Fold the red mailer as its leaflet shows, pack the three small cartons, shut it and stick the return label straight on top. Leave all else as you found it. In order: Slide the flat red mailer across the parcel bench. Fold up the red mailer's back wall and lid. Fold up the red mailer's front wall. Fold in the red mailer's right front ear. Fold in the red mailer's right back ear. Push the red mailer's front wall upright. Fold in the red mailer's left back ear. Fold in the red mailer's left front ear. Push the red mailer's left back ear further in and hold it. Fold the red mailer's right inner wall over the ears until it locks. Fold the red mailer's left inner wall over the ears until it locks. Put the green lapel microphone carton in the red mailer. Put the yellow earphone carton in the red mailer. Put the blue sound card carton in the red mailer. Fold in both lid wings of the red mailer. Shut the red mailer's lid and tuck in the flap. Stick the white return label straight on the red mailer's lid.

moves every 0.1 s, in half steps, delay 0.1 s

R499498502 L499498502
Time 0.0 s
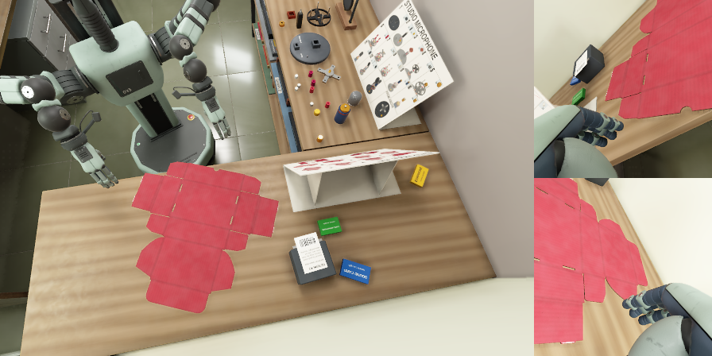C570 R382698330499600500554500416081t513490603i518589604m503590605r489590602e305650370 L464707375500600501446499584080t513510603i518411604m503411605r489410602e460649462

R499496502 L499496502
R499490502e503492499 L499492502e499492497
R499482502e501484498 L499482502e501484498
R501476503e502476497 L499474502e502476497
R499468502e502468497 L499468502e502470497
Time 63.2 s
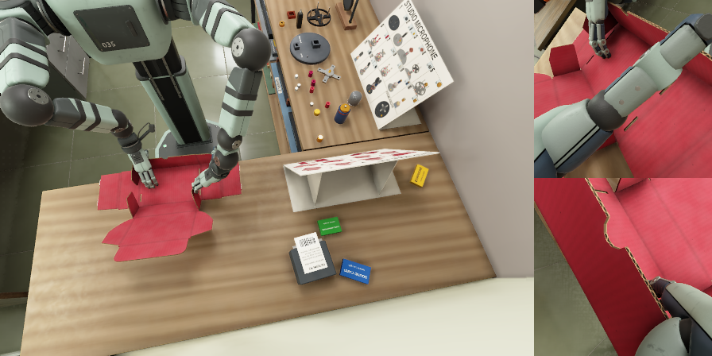C570 R398739348497600509535510407081t513469589i518610589m503615589r489611588e372628340 L466724329517598504596483521080t603498528i518390590m503390591r489389588e499617369

Rt499500500m501489506 L518504501
Rm502489506
Rm502488507
Rm501487507
hold
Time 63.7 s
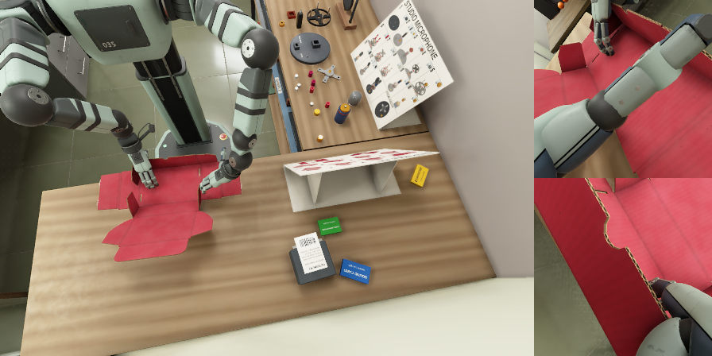C570 R398739348497600509535510407081t512469589i518610590m504614589r489611588e372628340 L470725329512599503597488522080t603498528i518390590m503390591r489389588e504620373

Rm501486507
Rt501500500 L500500502
Ri500500499m501486507
Rm501485508
hold
Rm501485508
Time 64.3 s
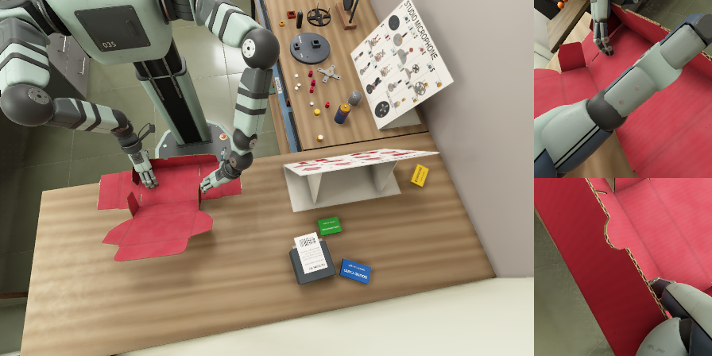C570 R399739348497600509535509407081t513469589i518610590m504613589r489611588e372628340 L470726329512599503597488522080t603498528i518390590m503390591r489389588e504620373

Rm501485508 L520496503
Rm501485508 L559494508
Rm500484508 L582498522497500504500
L576508543496498510500e549516549
Rt500500501 L552520566495498515500
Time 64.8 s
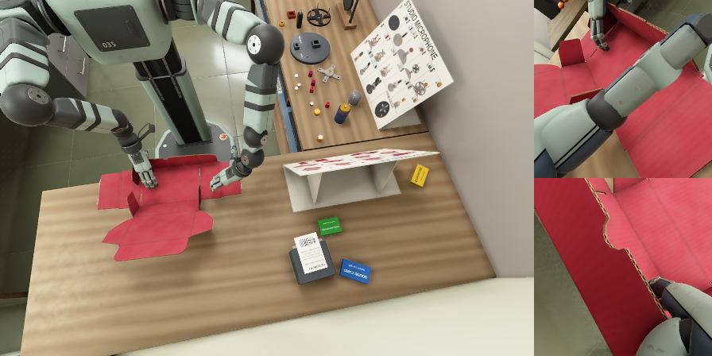C570 R399739348497600508535509407081t513469589i518610589m504611590r489611588e372628340 L483725332510600502597490522080t603498528i518390590m503390591r489389588e511621380

L521532583494498521500
L503536592494498523500
Rt499501500 L496530595494496521500
L492524598497494518500
L487518599498492514500
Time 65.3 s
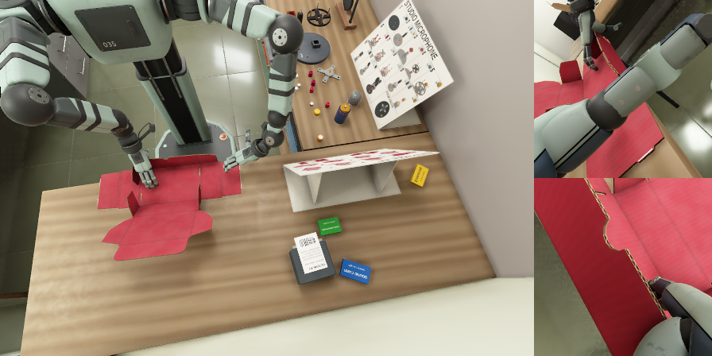C570 R399739348497600508535509407081t512469589i518610589m503611590r489611588e372628340 L487734356490599497596510525080t603498528i518390590m503390591r489389588e523628397

Rt501500500 L475510591496492510500e526512565
L455508578497492508500
L432506553499492508500
Rm501485508 L412504530499492506500
L423500511499496504500
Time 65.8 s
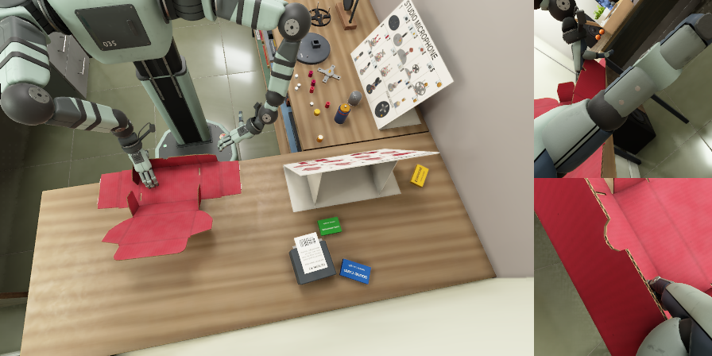C570 R399739348497600508535509407081t513469589i518610589m503610591r489611588e372628340 L477736375482598494593519532080t603498528i518390590m503390591r489389588e526631408

L461498504500498502500
Rt500500499
Rm499486507
Rm499487507
hold
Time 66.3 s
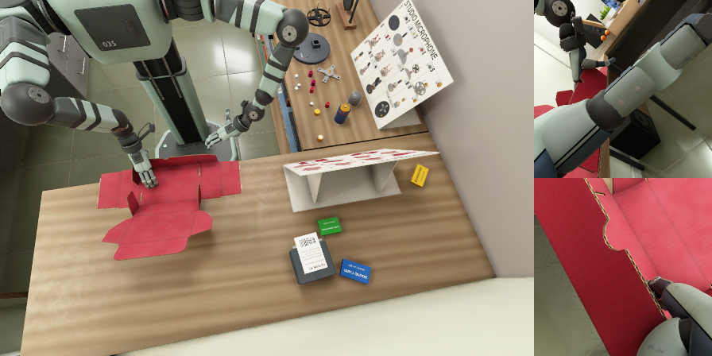C570 R399739348497600508535509407081t513469588i518610589m504610591r489611588e372628340 L467736377481598493592521534080t603498528i518390590m503390591r489389588e526633406

Rt501500500
Rm500487507 L498500498
hold
Rt501500501m500488507
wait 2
Rt499500500 L523498471
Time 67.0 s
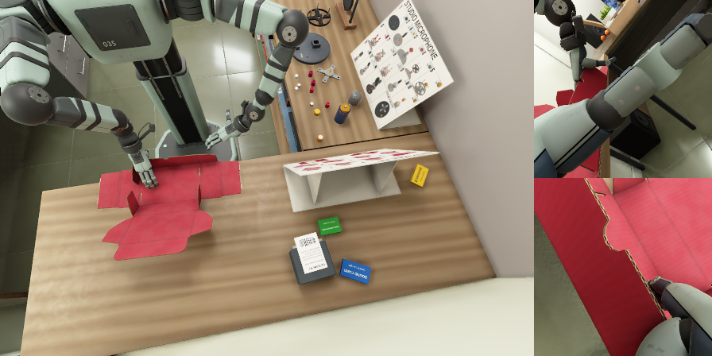C570 R399739348497600508535509407081t514469589i518610589m503610591r489611588e372628340 L467736376481598493592521534080t603498528i518390590m503390591r489389588e525633406

Rt498500500m500488506 L544498443500502498500
L537494423504508490500
L516490417507514481500e472482435
L490488413506518475500
Rm500489506 L471488420507518471500
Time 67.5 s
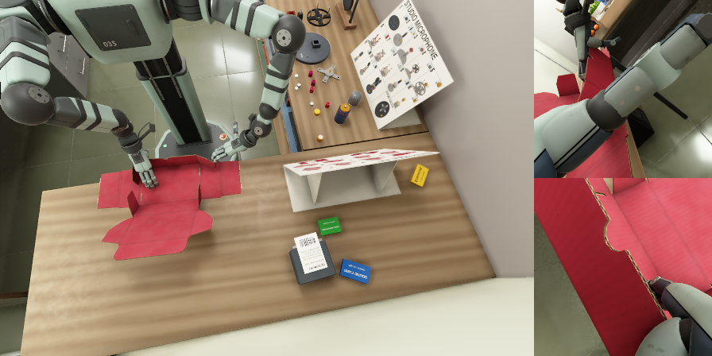C570 R399739348497600508535509407081t513469589i518610589m503610591r489611588e372628340 L474735357492600498596508525080t603498527i518390590m503390591r490389588e520629392

L461490443506514475500
Rm500490506 L461492465504510478500
L463494478503508480500
L463494480503508482500
Rm500490506 L464492486503506482500
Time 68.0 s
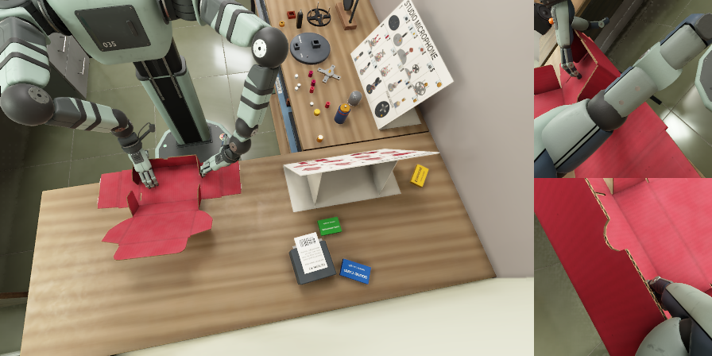C570 R399739348497600508535509407081t513469589i518610589m503610591r489611588e372628340 L466733346511599502598489516080t603498527i518390590m504390591r489390588e509624378

Rm500490506 L465492492501504480500
Rm500491506 L466494496501504480500
L464492498504504478500
Rm500491505 L452488506505502472500e440482461
L438486516503502468500e422484456
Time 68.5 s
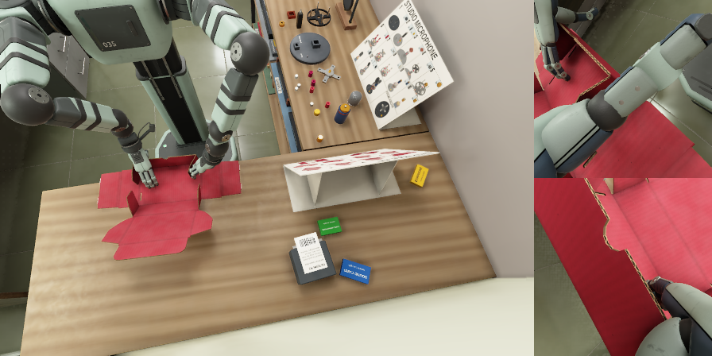C570 R399739348497600508535509407081t513469589i518610589m503610591r489611588e372628340 L458731345530595503595470511080t603498527i517391590m503390591r489389588e497619368

L436486528503502468500
L450490530502500474500
L493498505501500496500
Rt500499499 L536506478499500520500
L555510475497500528500
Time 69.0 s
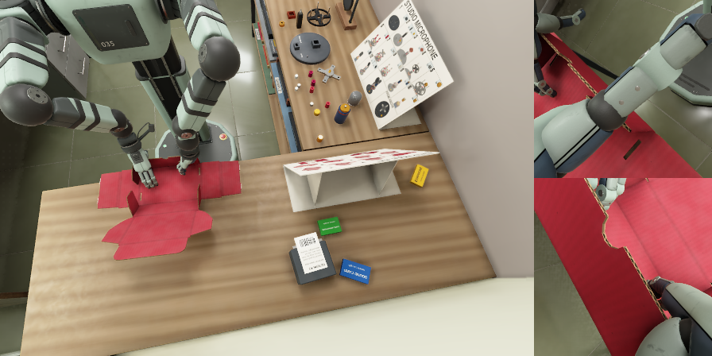C570 R398739348497600508536509407081t513469589i518610589m505611590r489611588e372628340 L449729348545589505589455510080t603498527i517390590m503390591r489389588e482615360

Rm498490506 L549512486498498526500
Rm499491506 L540510492496498524500
L536508494496498522500
L536508502496496522500
L537506510496494522500
